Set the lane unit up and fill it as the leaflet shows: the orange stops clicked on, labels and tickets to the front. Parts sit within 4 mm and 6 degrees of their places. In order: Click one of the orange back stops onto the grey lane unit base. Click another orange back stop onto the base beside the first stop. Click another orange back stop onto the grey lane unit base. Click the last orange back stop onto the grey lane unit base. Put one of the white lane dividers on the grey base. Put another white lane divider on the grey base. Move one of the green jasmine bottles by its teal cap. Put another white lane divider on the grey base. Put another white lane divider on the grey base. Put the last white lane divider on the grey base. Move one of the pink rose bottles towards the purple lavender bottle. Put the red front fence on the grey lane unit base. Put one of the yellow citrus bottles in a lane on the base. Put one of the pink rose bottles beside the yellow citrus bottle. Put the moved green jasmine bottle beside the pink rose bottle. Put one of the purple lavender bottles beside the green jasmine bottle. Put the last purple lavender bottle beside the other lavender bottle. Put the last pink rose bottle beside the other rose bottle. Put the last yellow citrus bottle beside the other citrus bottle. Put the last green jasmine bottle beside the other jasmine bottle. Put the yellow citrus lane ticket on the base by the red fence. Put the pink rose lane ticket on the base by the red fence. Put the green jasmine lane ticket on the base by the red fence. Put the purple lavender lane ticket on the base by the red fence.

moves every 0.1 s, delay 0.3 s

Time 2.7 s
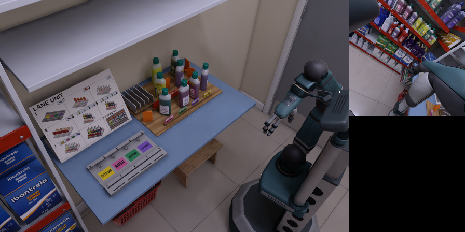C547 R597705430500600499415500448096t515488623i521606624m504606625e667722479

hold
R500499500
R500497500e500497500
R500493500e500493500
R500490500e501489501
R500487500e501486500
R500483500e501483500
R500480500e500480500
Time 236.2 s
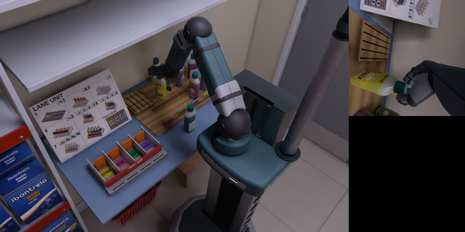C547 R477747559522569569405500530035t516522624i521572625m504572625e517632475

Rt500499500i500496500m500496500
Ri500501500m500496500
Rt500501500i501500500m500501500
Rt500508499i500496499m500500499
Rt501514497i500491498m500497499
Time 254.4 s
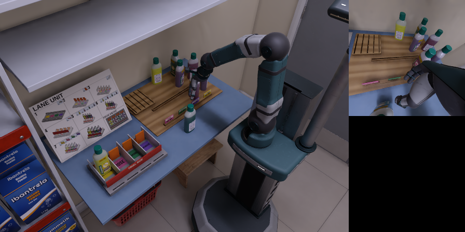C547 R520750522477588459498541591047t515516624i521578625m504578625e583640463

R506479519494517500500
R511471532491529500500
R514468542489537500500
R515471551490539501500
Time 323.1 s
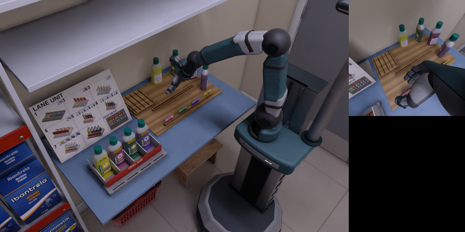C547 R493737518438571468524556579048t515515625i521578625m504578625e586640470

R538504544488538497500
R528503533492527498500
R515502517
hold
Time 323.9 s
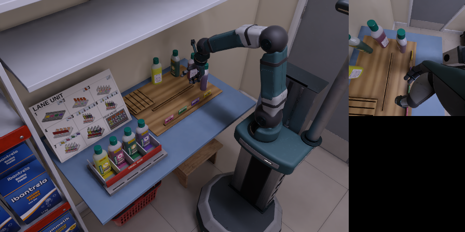C547 R514740545429570504569569522048t515515625i521578625m504578625e586641477

B496500500
B485500500
B473500500
B471500500
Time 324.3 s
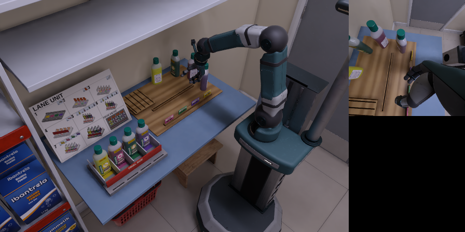C547 R515740545429570504569569521048t515515625i521578625m504578625e586641477

B481500500
hold
hold
hold
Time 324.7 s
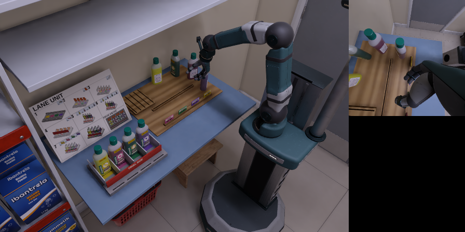C547 R522740552429570504569569521048t515515625i521578625m504578625e592641483

hold
hold
hold
R504493505498506500500t500499500i500501500m500501500
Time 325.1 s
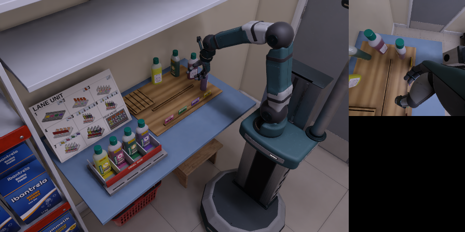C547 R522740552429570504569569521048t515515625i521578625m504578625e593641484

R510486513497513500500
R519484523494522499500
R526486530492529498500m500501500
R531491537490534497500
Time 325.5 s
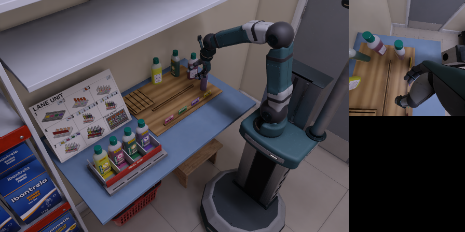C547 R523738553429570507570569516048t515515625i521578625m504578625e593641484

R531497539490536496500
R528504538491536497500
R522510535493533497500
R514512525496524498500
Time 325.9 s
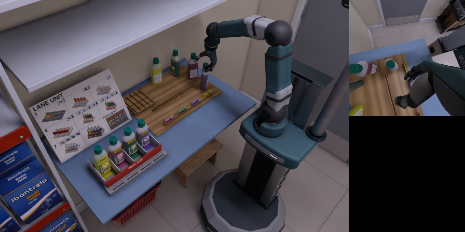C547 R534733567439575527571566478049t515515625i521579625m504579625e593642488

R508512514498514499500
R503507505
R501503501500502500500
R500500500500500500500
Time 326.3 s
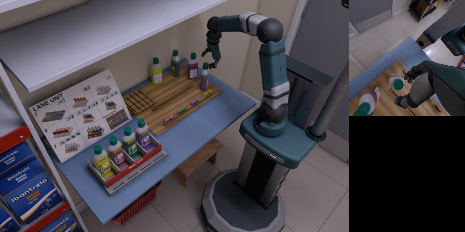C547 R543737580456580542558561446049t515515625i521579625m504579625e589646499

hold
hold
hold
hold
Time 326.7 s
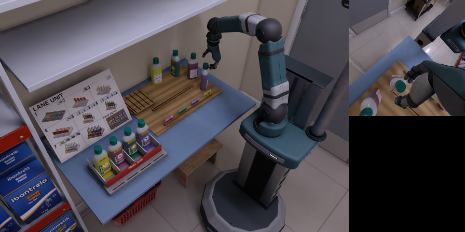C547 R544739581457580542557560444049t515515625i521579625m504579625e588646501

R499509500t500505500i500495500m500495500
R499518500
R500522500t500506500m500495500
R500520500t500505500i500496500m500495500
R500512499t500505500i500496500m500495500
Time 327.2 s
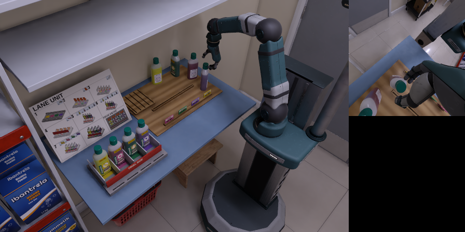C547 R543741581457580543557560444045t515516625i521576625m504577625e588647501

Rt500500499i500496500m500495500
Rt500501499i500496500m500495500
Ri500496500m500495500
R500502500t500501500i500496500m500495500
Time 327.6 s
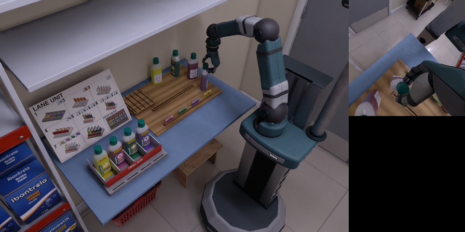C547 R543747581457580543556561444037t515519625i521571625m504571625e587648503

Rt500501500i500501500m500495500
Rt500504500i499500500m500500499
Rt501509499i500497499m500500499
Rt501510499
R500501500499498500500
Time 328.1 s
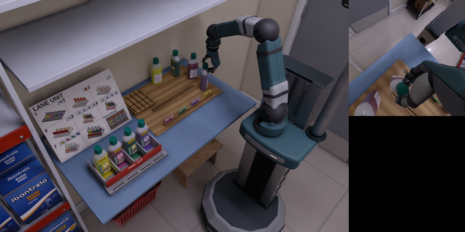C547 R543747581457580543556560444035t515516624i521568625m504565626e587648503

R501501502499487500500t500508499
R502501504500474500500t500507499
R502502505500465500500m500498499
R502502505499461500500t499507499
R502502505499460499500
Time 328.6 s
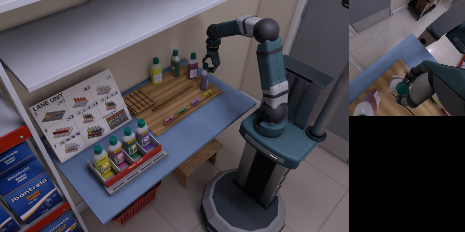C547 R543747581454580540560560448033t516518624i521567625m504566625e587648504

R501501506500460500500t497509499m500498500
R500501505500460500500t497510499i500497500
R499502505500460500500t497511498
R499502505500463500500m501497499
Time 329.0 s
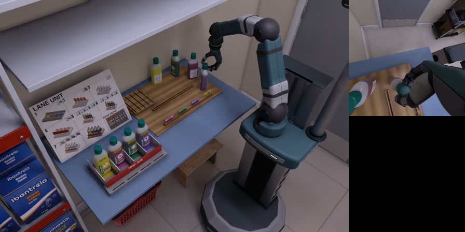C547 R544747582441580512578560484033t517518624i521565624m504566625e588649506

R498502504500468500500t498508499i500499500
R499502502500480500500t497506499i500501500
Rm500498499
R500502500500498500500
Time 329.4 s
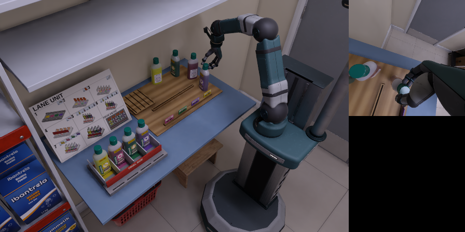C547 R543747583443580480575560528031t516519624i521564625m504566625e587651509

hold
hold
Rt497505500m500499500
Rt499502500
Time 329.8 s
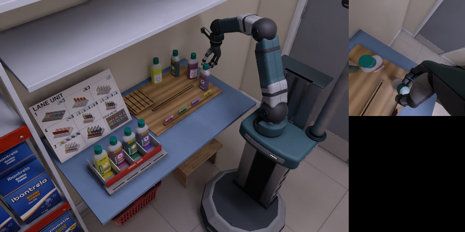C547 R543747583448580470569560540032t516518624i521565625m504566625e587651511

Rt500499500i500501500m500501500
Rt500497500i500503500m500504500
Rt500495500i500506500m500506500
Rt499492499i500513500m500514500
Rt499493500i500512501
Rt499499500m500508500
Rt499503500i500504500
hold
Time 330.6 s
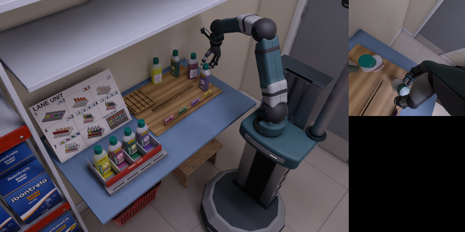C547 R543748583448580470569560540044t516512624i521571625m504573625e587652511

hold
hold
R500498500t500501500
R500490500
R502482499500502500500
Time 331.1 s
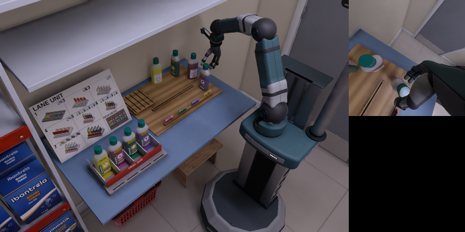C547 R543747583448580470569560540053t515512624i521580625m504580625e587652511

R510481496502513501500
R516483492503525502500
R509485491501530501500
R496488493499528500500
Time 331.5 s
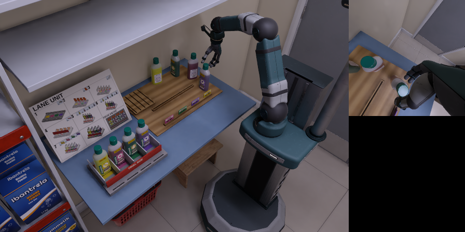C547 R544743583447580471570560539052t515513624i521580625m504580625e588651509

R489497497497521499500
R490503498497513499500
R495504499
hold
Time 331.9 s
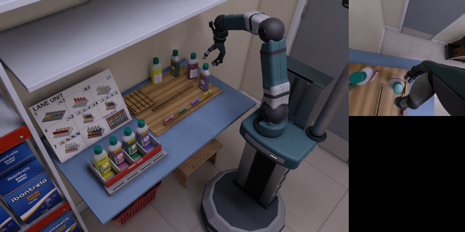C547 R545737581439579495579561510052t515513624i521580625m504580625e591646502

R499500500500500500500
R500500500
hold
hold
hold
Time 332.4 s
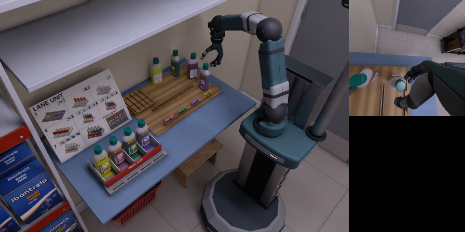C547 R544738581440580498580560502052t515513624i521580625m504580625e589647503

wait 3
R500509501t500505500i500495500m500495500
R500518501
R500522501i500495500
R501520501t500504500i500496500m500495500
R501512500i500496500
R500504500t500503500i500496500m500496500
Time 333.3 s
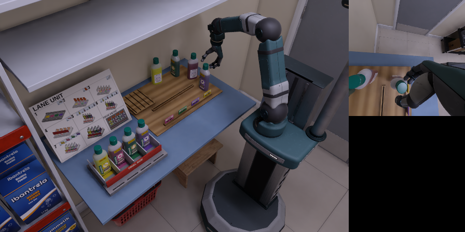C547 R544743581440580498580560502045t515517624i521576625m504576625e589648504

Rt500499500i500496500m500496500
R500501500i500496500m500496500
Ri500496500m500496500
Ri500496500m500496500
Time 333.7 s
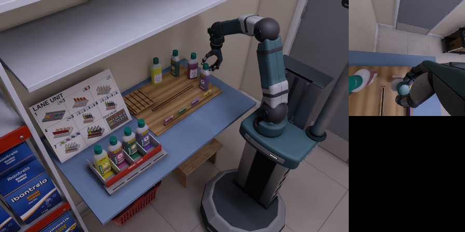C547 R544747581440580498580560502039t515518624i521572625m504572625e588649506

Ri500501500m500496500
Rm500495500
Rt500502500i499500500m501500500
Rt500506500i500496500m501500500
Rt501511499i500493499m500499499
R499500500500497500500t501509499i500495499
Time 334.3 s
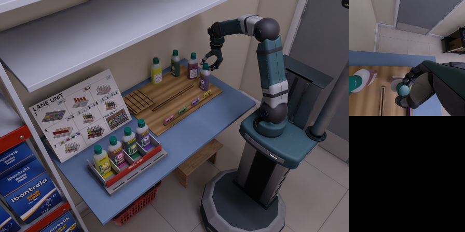C547 R544747581440580498580560502037t515515624i521569625m504565625e588649506

R499501503500483500500t500509499i500495499m500496499
R498501505500467500500
R498501506500459500500t500509499i500494499
R498501505500461500500t500511499
R498501503500475500500i499494499m500496499
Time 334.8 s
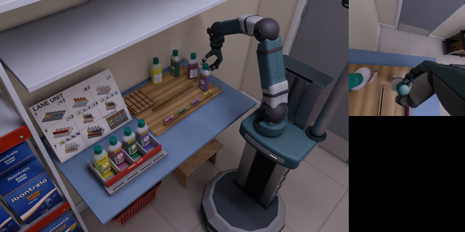C547 R544747581440580493579560509034t516517624i521567625m504566625e588649507

R499501501500490500500t500512498i499494498
Rt500513498
hold
Rt500509499i500496499m500498499
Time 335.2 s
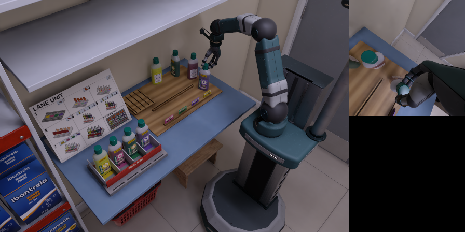C547 R543747582451580465565560546034t516517625i521566625m504565625e587652511

Rt500503500i500498500m500499500
Rt500499500i500501500m500501500
Rt500497500i500503500m500503500
Rt500495500i500505500m500506500
Rt500491500i500514500m500517500
Rt499494500i500512500m500513500
Rt499500500i500508500
Rt500504500
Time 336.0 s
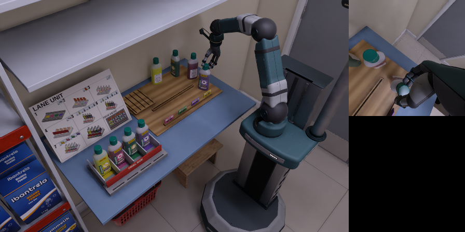C547 R543747582452580464565560547040t516514625i521569625m504568625e587652511

hold
Rt500503500
hold
R500497500
R501487500501499500500
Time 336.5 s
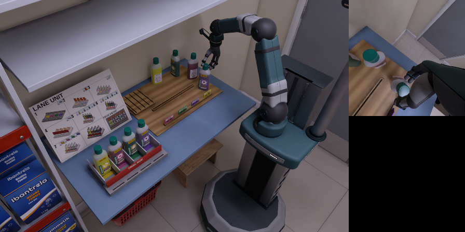C547 R543748582451580464565560547053t515512625i521580625m504581625e587652511

R504475498503496501500
R510469493509483503500
R515470488516469504500
R510477488519461503500
R501485490520458500500
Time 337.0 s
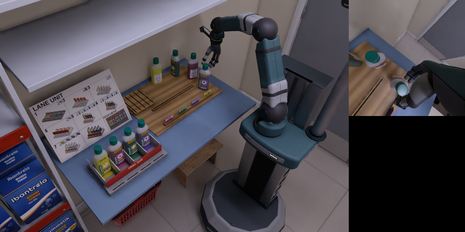C547 R544743582452580465563560549052t515513625i521580625m504581625e588650508

R492491494520457497500
R488494496520456494500
R487496496520457492500
R487499497521458491500
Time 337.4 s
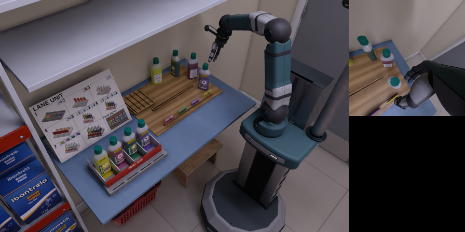C547 R548733577467588465526544586052t515513625i521580625m504581625e595643495

R487500499522459489500
R489502500522460488500
R491506501522463487500
R492510502521466486500
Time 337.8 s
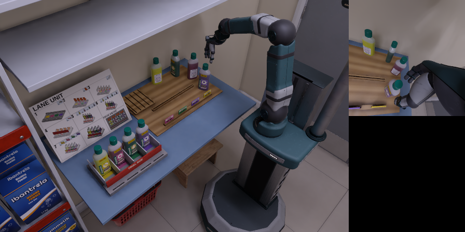C547 R544732577495598480471517594052t515513625i521580625m504581625e596641488

R495513502516475489500
R497514502511484493500
R499510501505493497500
hold
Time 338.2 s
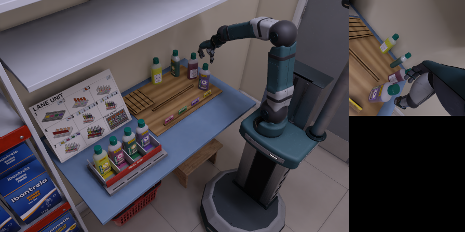C547 R542734579515598515428501569052t515513625i521580625m504581625e596641486

R500500500500500500500
hold
hold
hold
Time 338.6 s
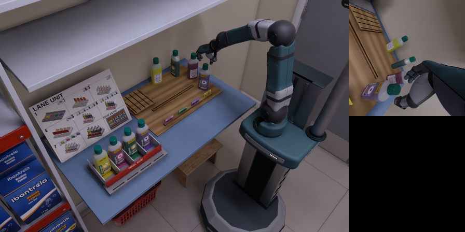C547 R541738580519594527419500558052t515513625i521580625m504581625e596641487

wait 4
R500509500t500505500i500495500m500495500
R500519500
R500524500i500495500m500495500
R500522500t500505500i500495500m500495500
R500513500i500495500m500495500
R500505500t500505500i500495500m500495500
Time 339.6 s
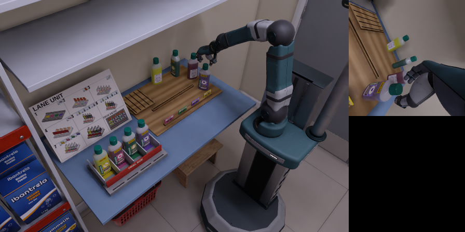C547 R541741580519594527419500558046t515516625i521577625m504577625e595642489

Rt500505500i500495500m500495500
Rt500505500i500495500m500495500
Rt500505500i500495500m500495500
Rt500501500i500495500m500495500
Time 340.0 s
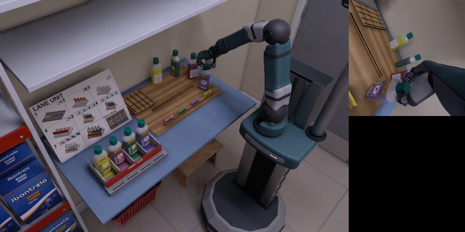C547 R541747580519594527419500558036t515521625i521571625m504571625e593643492

Ri500499500m500495500
Rt500507498i500497499m500499499
Rt501514497i500494498m501498499
Rt501520495i500490497m501496498
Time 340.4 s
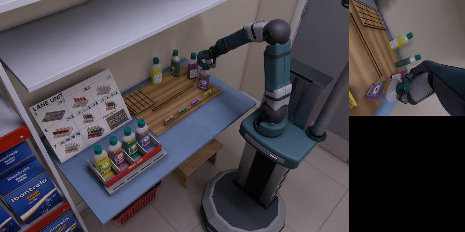C547 R541747580519594527419500558028t515523625i521566626m504566626e593643492

Rt501519495i499489497m500494498
Rt501519495i499488497
hold
R500498500
R500489500
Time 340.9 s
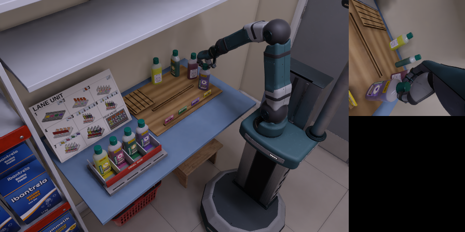C547 R541747580519594527419500558025t515526625i522566625m504566626e593643492

R499480498500499500500
R493476486500497500500
R486478471500494500500
R480481458500490500500
